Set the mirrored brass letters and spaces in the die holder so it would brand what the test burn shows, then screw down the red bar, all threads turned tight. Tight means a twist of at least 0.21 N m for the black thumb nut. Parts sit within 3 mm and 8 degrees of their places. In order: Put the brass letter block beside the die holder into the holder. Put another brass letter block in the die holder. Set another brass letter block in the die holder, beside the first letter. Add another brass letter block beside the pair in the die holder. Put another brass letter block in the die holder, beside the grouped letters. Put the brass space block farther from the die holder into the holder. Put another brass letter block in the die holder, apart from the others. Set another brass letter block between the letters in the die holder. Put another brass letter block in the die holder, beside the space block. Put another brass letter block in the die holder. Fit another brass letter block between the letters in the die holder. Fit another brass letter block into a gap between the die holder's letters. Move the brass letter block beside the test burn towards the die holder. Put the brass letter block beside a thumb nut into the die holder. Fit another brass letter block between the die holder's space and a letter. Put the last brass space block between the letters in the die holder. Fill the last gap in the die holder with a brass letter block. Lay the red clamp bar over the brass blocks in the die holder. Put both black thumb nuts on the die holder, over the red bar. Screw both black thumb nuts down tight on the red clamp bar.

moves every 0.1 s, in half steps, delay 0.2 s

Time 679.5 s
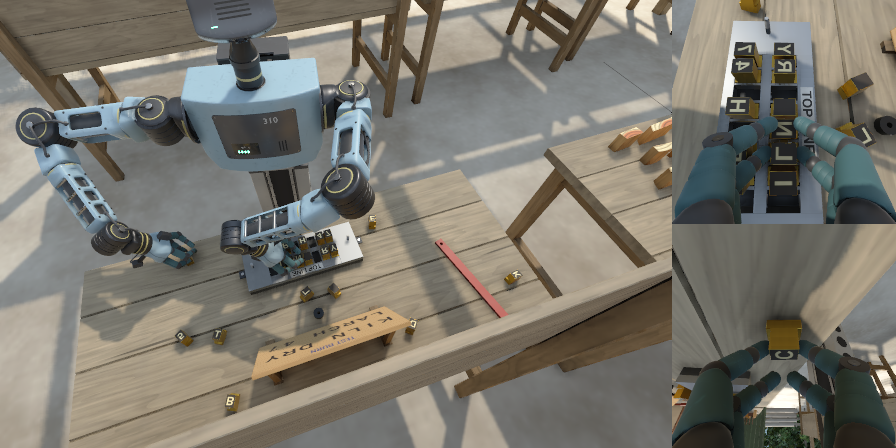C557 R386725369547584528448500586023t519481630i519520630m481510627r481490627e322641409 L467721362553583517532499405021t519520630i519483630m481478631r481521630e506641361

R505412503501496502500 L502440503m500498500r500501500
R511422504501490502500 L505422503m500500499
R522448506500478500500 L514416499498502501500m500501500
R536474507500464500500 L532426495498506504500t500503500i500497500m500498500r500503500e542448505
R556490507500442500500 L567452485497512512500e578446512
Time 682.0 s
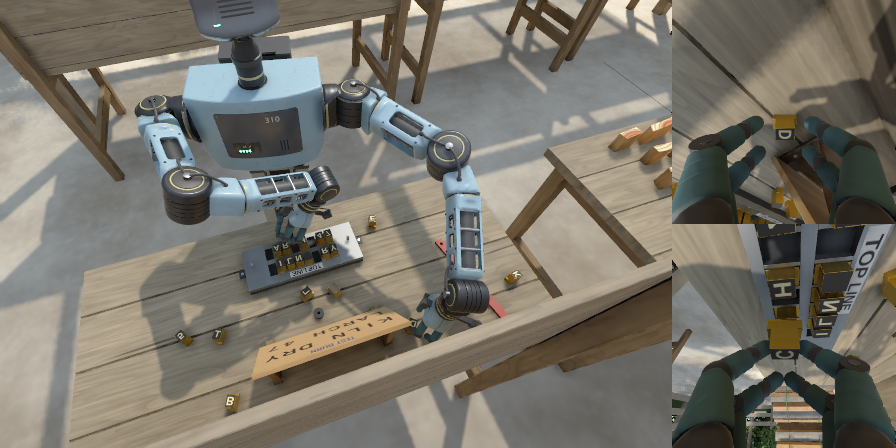C557 R461707375446583487524501403023t519481631i519520631m481508627r481492627e424636355 L554718315483598506463500407042t519529631i519471631m481471631r481529631e560640385

R500546503499498498500
R498540501
R498526504
hold
R497502502
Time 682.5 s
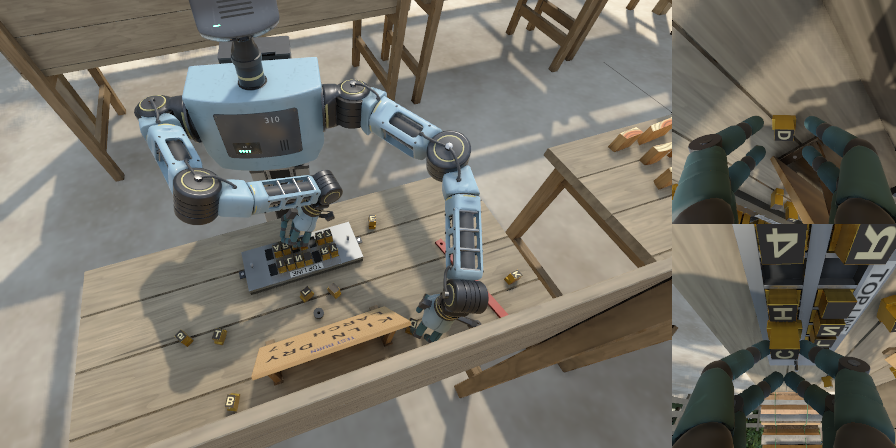C557 R463714375448583482533501405023t519481631i519520631m481508627r481492627e427639356 L554718315484599506463500407042t519529631i519471631m481471631r481529631e560640385

hold
hold
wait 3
R496498501
hold
hold
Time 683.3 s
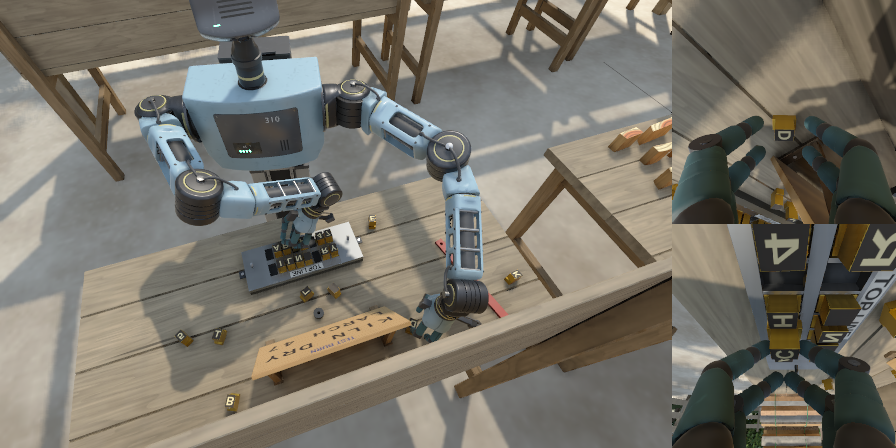C557 R463716375448584482533500405023t519481631i519520631m481508627r481492627e427640357 L554718315484599506463500407042t519529631i519471631m481471631r481529631e560640385

R496498501
hold
hold
hold
hold
hold
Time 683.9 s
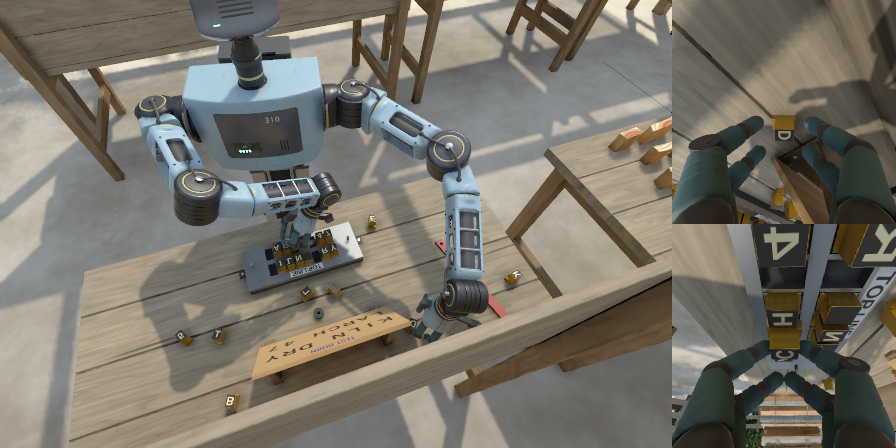C557 R463716375448584482533500405023t519481631i519520631m481508627r481492627e426640356 L554718315484599506463500407042t519529631i519471631m481471631r481529631e560640385

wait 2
R498502504 L496504501
R498504504500500497500 L496510501
R498506504 L494522499500502500500
R500508503 L496532501
R500512503 L494540502
R498514501 L497540502t500494500i500506500m500506500r500494500
R497514502 L497532502t500488500i500512500m500512500r500488500
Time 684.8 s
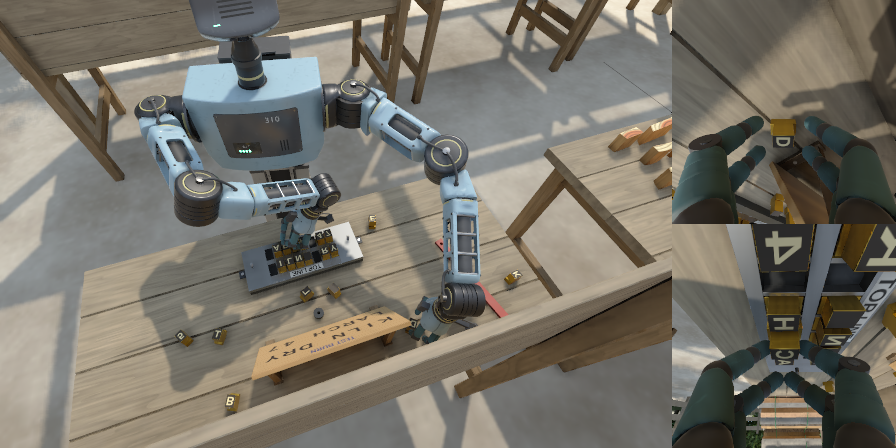C557 R463717375449584483532500405023t519481631i519520631m481508627r481492627e426641356 L554723314484598506462500407042t519529631i519471631m481471631r481529631e559642384

R497516502t500506498i500489497 L497522502500500500500t500487500i500512500m500512500r500488500
R497514502t500502499i500496499 L497512502t500498499i500503499m500503499r500497499
R498512501t500499500i500501500m500501500r500499500 Lt500498499i500505498m500506498r500494498
Rt500497500i500503500m500503500r500497500 Lt500496498i500508497m500511496r500489496
R500500503t500495500i500505500m500506501r500494501 L498496501t500494498i500510497m500512496r500488496
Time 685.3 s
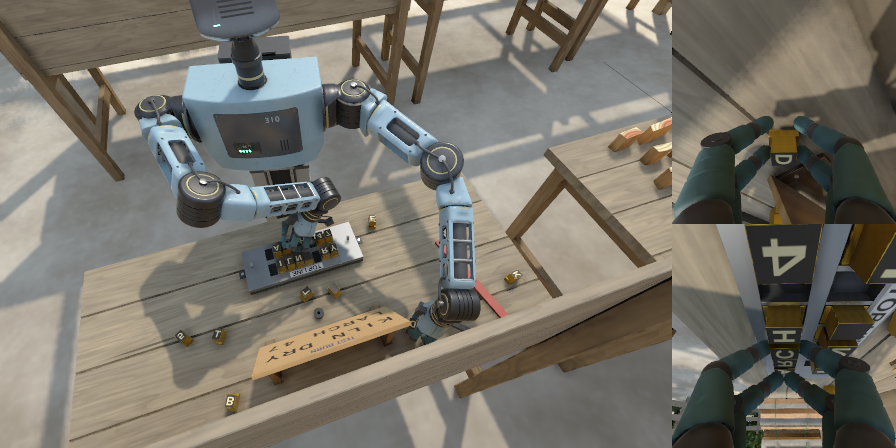C557 R463721375449584483533500405024t519481631i519521631m481508627r481492627e427643357 L554728314483598507462500407020t519517631i519481631m481479632r481521632e557645382

R498486501t500493500i500507500m500513503r500488503 L498482501r500488496
R497466502t500496500i500503500m500513503r500487503 L500464503t500498499
R497438502m500511503r500489503 L501440507i500501499
R497418502500502500500i500499500m500507502r500493502 L504428518
R498414491501508494500r500496501 L509432551
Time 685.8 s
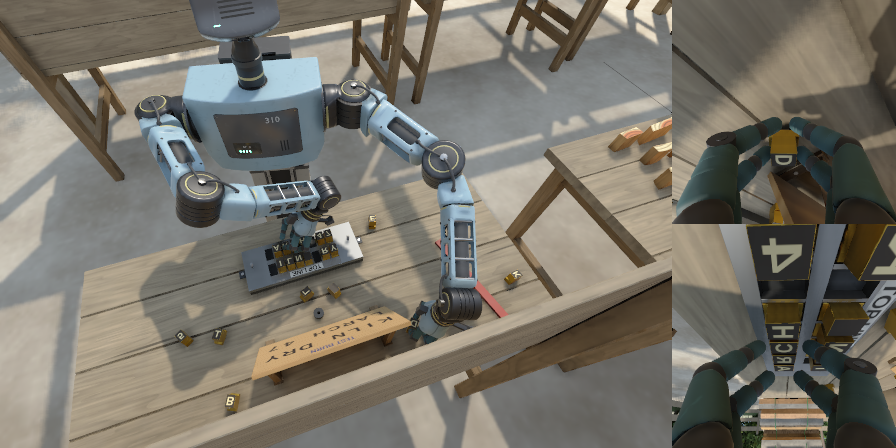C557 R463718375449584483533500405037t519474631i519527631m481520630r481480630e427642356 L554726314484598506462500407006t519513629i519491628m481480631r481520631e558645383

R500424477503516485500t500497500i500502500m500506500r500494500 L510450584
R505452451507536467500m500505500r500495500 L486472605
R508480425508554448500 L453486608e545482584
R510504409504570431500 L415494596503500500500
R514516401498578420500 L394498582
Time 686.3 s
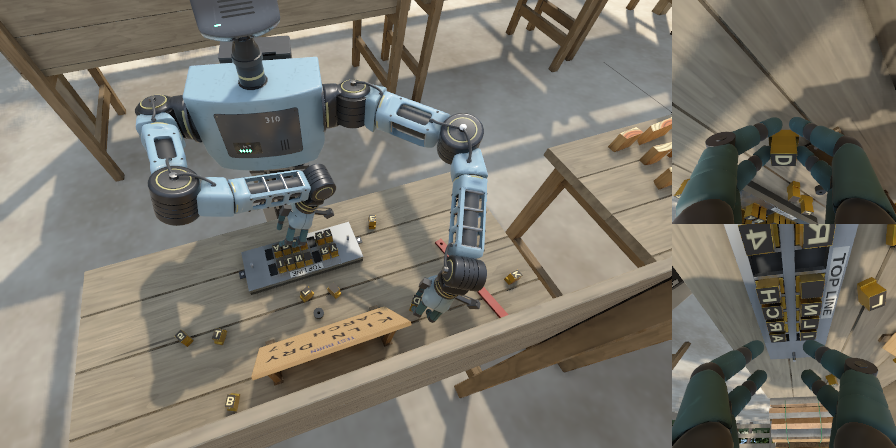C557 R464703370459591491519499402040t519471631i519528631m481528631r481472631e419634352 L554715328484599505462499407006t519513629i519491627m481480631r481520631e568638396

R520520403488582416500 L385506574
R529524407476584417500 L389518566
R539528414467582422500 L411538555
R548532422462578428500 L436552538
R545534437463564443500 L462548520
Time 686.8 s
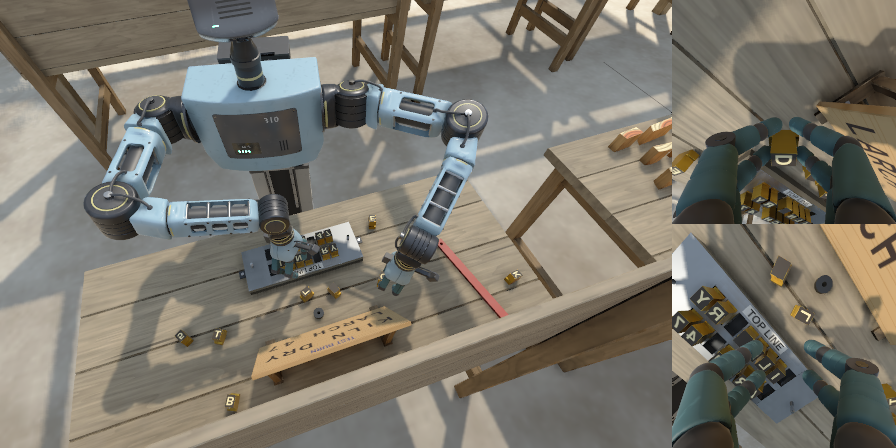C557 R470707349513599493460499408041t519471631i519529631m481529631r481471631e390638346 L533717344485599506462500407006t519513629i519491627m481480631r481520631e573636406

R536534454468548456500 L482534509501498502500
R523528474477528474500 L492516503
R511522491487514487500
R503512500
hold
